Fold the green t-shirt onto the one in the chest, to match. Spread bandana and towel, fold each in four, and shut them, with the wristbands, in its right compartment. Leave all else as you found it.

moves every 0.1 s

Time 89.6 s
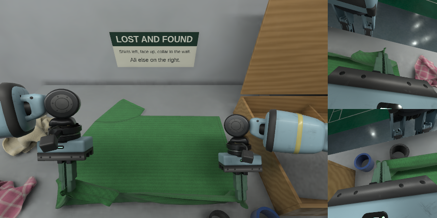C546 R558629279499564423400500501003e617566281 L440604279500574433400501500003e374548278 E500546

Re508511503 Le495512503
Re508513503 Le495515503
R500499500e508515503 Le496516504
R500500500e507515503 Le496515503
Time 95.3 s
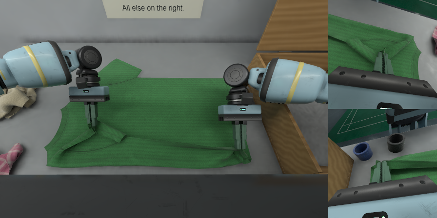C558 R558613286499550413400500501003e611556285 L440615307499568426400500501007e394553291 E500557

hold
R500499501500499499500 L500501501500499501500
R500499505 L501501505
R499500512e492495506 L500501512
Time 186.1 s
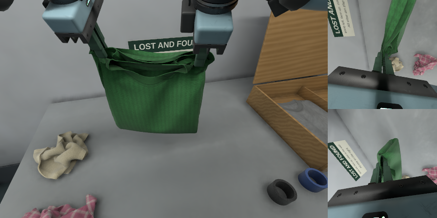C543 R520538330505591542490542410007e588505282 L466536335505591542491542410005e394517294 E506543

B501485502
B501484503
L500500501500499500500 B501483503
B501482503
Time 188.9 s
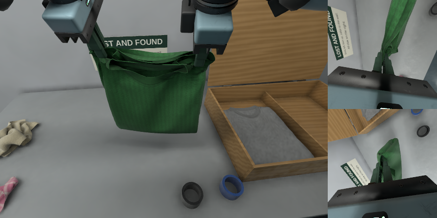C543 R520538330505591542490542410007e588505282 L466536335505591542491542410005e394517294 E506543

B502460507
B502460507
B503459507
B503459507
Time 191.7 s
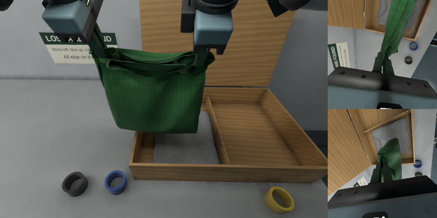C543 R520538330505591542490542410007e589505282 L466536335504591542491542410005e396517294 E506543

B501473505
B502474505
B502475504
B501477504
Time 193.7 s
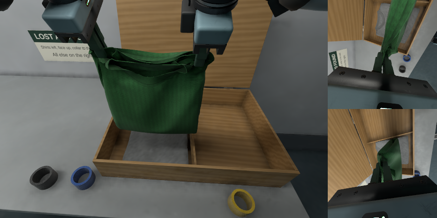C543 R520538330505591542490542410007e588505282 L465536335504591542491542410005e394517294 E506543

hold
hold
hold
hold
hold
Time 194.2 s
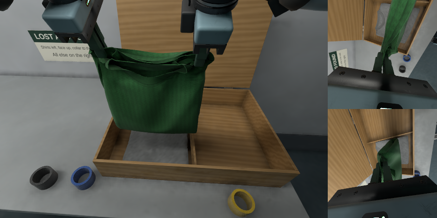C543 R520538330505591542490542410007e588505282 L466536335504591542491542410005e394517294 E506543

hold
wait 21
R499505498497499500500 L499506497497499500500
R498511497495499500500 L498511495495499500500e498498498
R497513496494498500500 L497513494494499501500e496496496
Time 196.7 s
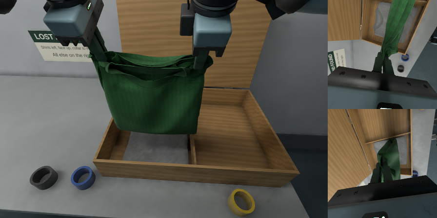C543 R520540329504592538491539408007e588506283 L465539334504592538492539408005e394517294 E506543

R497512496494498501500 L496512493494499500500e498497497
R497511496494498501500 L497512493494499500500e497500498
R497513496493499500500 L497513494493499500500e498501499
R497513496493499500500 L497514494493499501500e498498498
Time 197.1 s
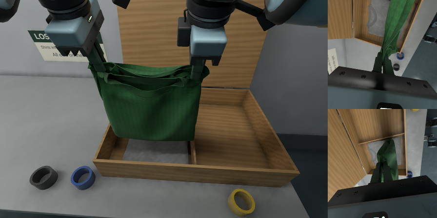C543 R518545327503595531492531405007e587509285 L464543332503595531492531405005e392517293 E506543

R497512496494498501500 L497513494494499501500e497500498
R499515495494499501500 L498515493494499500500e498503500
R500515493494500500500 L499516493494499500500
R500517493494500500500 L499517493494500500500
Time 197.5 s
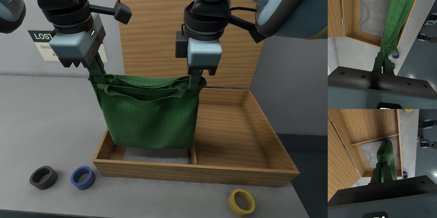C543 R518552325501598520493521402007e587513286 L463551329502598521493521402005e391518292 E506543

R499516493494499500500 L500516493494500500500
R500516493494499500500 L500517493494500501500
R500516493494500500500 L500517493494500501500
R500516493494500501500 L500517493494500500500
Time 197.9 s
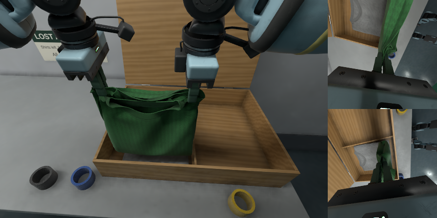C543 R517558322501599513494513401007e587517288 L463557326501599514493514401005e391521293 E506543

R499516493495500501500 L499515493494500500500
R500510495497500500500 L499509495
R500503498 L500503498
hold
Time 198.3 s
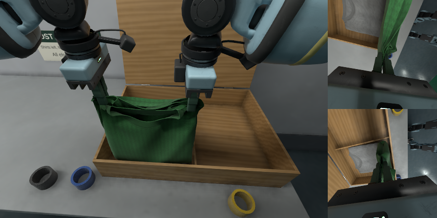C543 R517564320501600507493507400007e588520289 L462563323501600507493507401005e390523294 E506543

hold
hold
hold
R500499500 L500499501
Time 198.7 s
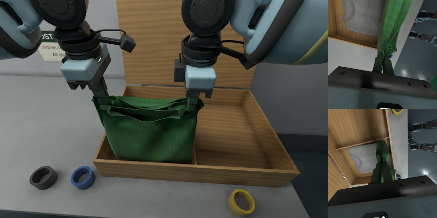C543 R517564320501600507493507400007e588520289 L462563324501600507493507401005e390523294 E506543

hold
R500499500
L499500500499500500500
hold
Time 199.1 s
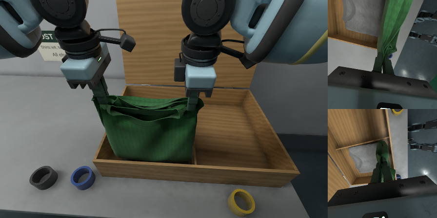C543 R517564320501600507493507401007e588520289 L462562324501600507493507401005e391523294 E506543

hold
hold
hold
hold
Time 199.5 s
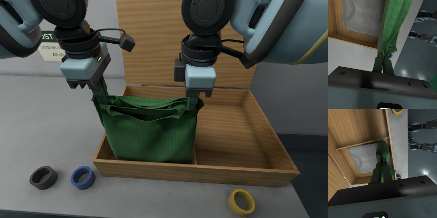C543 R517564320501600507493507401007e588520289 L462562324501600507493507400005e390524294 E506543

hold
hold
hold
hold
R500504499497500500500 L501505498498499500500
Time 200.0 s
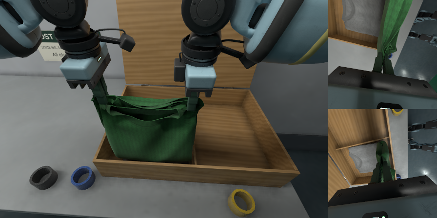C543 R517564320501600507493507401007e588520289 L462562324501600507493507400005e390524294 E506543

R500509498495500501500 L501509497496499501500
R500512497495500501500e501505501 L501511497495500501500
R501511498496500500500 L501511498495500500500
R500511503496499500500 L501512503496500500500
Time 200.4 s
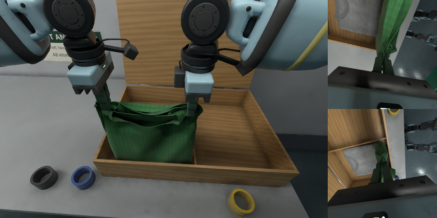C543 R517569320500600500493500400007e588522290 L463568323500600500493500400005e391526295 E506543

R500512508496499500500 L500513508496500500500
R500511512497500500500 L500512511496500500500
R501511512497500501500 L501511512497500500500
R501511511497500501500 L501511511497500501500
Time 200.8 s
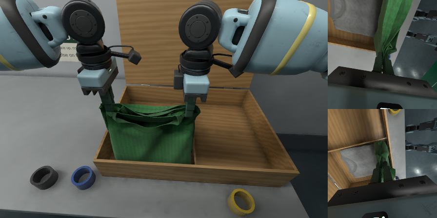C543 R518574324499600495493495400007e586527291 L463573327500600495493495400005e393529297 E506543

R501512511497500500500 L501511511497500501500
R500514514497500500500 L500514514
R500515517 L500516517499500500500
R501516518499500500500 L501516518499500500500
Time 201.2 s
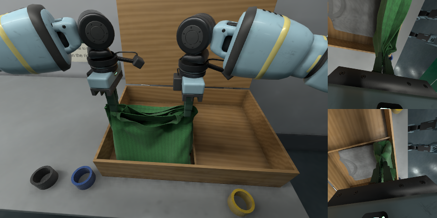C543 R518581331499600492493492401007e583531293 L464579334499600492493492401005e397532300 E506543

R501516518499500500500 L501516518499500500500
R501516518499500500500 L501516518499500500500
R500516518499500500500 L501517517498500500500
R500516517498500500500 L500517517
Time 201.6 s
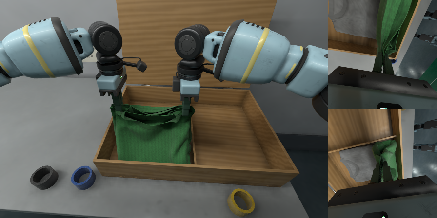C543 R518588339499599490493490401007e579536295 L464587342499599490493490401005e401536303 E506543

R501516517 L501517518499500500500e511505506
R501516518499500501500e488506503 L501516518499500500500
R501517518499500501500 L501515517499500500500
R500515518499500500500 L501515517499500500500
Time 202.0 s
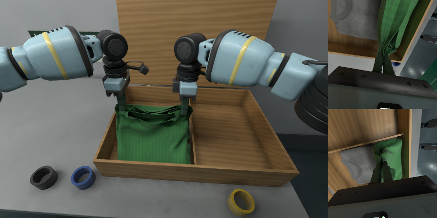C543 R519595346499599488493488401007e573539297 L464594350499599488493488401005e406538305 E506543

R500517517 L501518517498500500500
R500516518499500500500 L501517518
R501515517 L501515517499499500500
R500509510499499500500 L500509510
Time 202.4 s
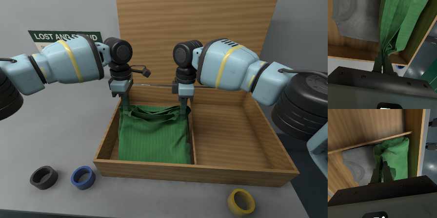C543 R520602353499599486493486401007e564544298 L465601357499599486494486401005e413543308 E506543

R500503503
hold
hold
hold
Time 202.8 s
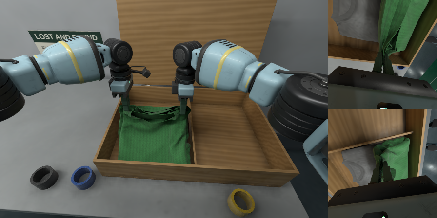C543 R520602354499599486494486401007e563545298 L465601358499599486494486401005e413543308 E506543

hold
hold
hold
R500499498 L501499499 B501500500
R501500496 L501500497 B503501500
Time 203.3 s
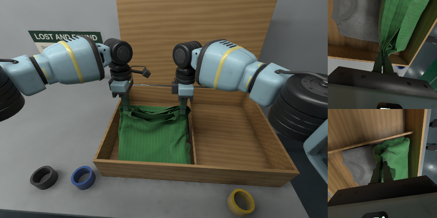C543 R520602354499599486494486401007e563544298 L465601357499599486494486401005e413543308 E506543

R502500495 L502500495499501500500 B505501501
R502500494499501500500 L501501494 B507501501
R502500492 L502500493 B508501501
R503500490 L503500491 B509502502
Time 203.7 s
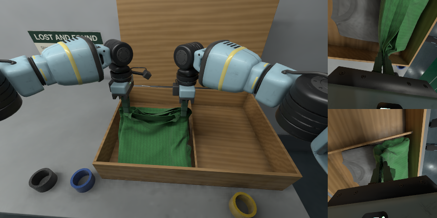C543 R520602351499599486493486401007e567544297 L466601355499599486493486401005e412543307 E506543

R503500489 L503500489 B511502502
R502500488 L502500488 B512502502
R503500487 L503500488 B513502502
R504500485500501500500e518496497 L503500486 B514502502
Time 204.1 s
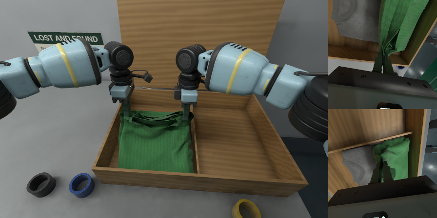C543 R521602346499599486493486401007e574544298 L467601350499599486493486401005e409543307 E506543

R504500484 L503500485500501500500 B515503502
R504500484 L504500485e494496498 B515503502
R503500484 L504500485 B515503503
R504500483 L503500484499500500500 B516503503
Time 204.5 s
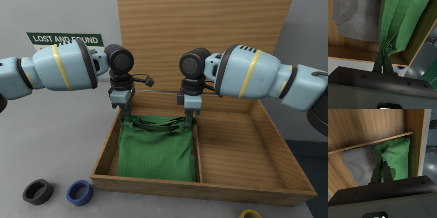C543 R523602338499599486492486401007e581543295 L468601342499599486492486401005e406542305 E506543

R504499483499501501500 L503499484 B516503502
R503500484 L504500485499501500500 B516503502
R503501484 L504500485 B515502503
R503500484 L503500485 B515502503
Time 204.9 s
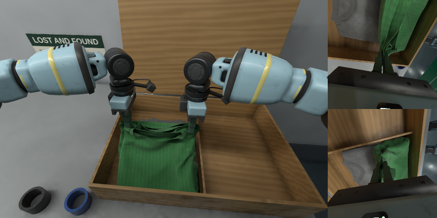C543 R524602331498599486491486401007e587543293 L470601336499599486491486401005e404542304 E506543

R504499484e510496496 L503500486 B514502502
R503500486 L503500487 B513503502
R503500488500501500500 L502500488500501500500 B512503502
R502500488 L502500489 B511502501
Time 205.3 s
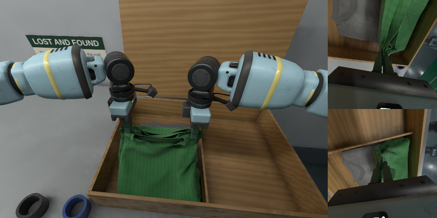C543 R525602325498599486490486401007e591542292 L471601330499599486491486401005e402542304 E506543

R502499490 L502499490 B509501501
R502500491 L502499492 B508501501
R501500492 L502500493 B507501501
R501500495 L501500495 B505501501
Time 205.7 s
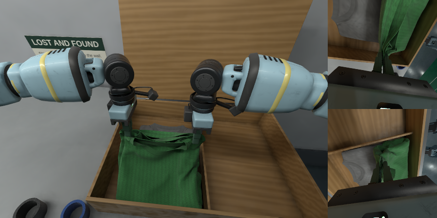C543 R526602321498599486490486401007e594542291 L472601327499599486490486401005e401542303 E506543

R501500497 L500500497 B503501501
hold
hold
L500500499
